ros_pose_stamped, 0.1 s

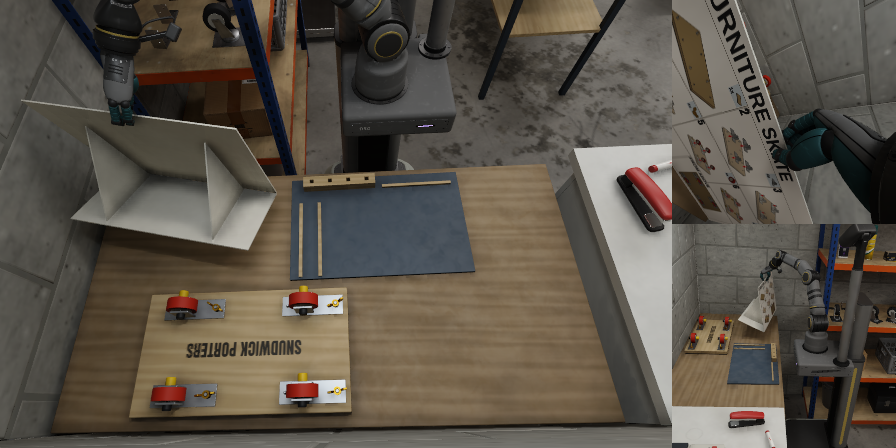R 356 -482 373, -7 -38 -92, 100 -5 -5, 0, tips 13 38 103, 20 50 104, 5 48 104. Base. Camera 844 -85 890, -44 -4 -90, 1 100 -5
pose: {position: {x: 0.3565, y: -0.4819, z: 0.3727}, orientation: {x: 0.706, y: 0.680, z: -0.161, w: 0.117}}
gripper: {position: 0.0000}
thumb: {thumb_x: 0.0126, thumb_y: 0.0378, thumb_z: 0.1030}
index: {index_x: 0.0197, index_y: 0.0500, index_z: 0.1043}
middle: {middle_x: 0.0049, middle_y: 0.0481, middle_z: 0.1043}
base: {forward: 0.0000, left: 0.0000, turn_left: 0.000}

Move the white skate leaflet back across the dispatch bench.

pose: {position: {x: 0.3543, y: -0.4892, z: 0.3732}, orientation: {x: 0.707, y: 0.678, z: -0.159, w: 0.122}}
thumb: {thumb_x: 0.0111, thumb_y: 0.0468, thumb_z: 0.0991}
index: {index_x: 0.0194, index_y: 0.0458, index_z: 0.1025}
middle: {middle_x: 0.0046, middle_y: 0.0428, middle_z: 0.1020}
base: {forward: 0.0002, left: 0.0001, turn_left: 0.000}
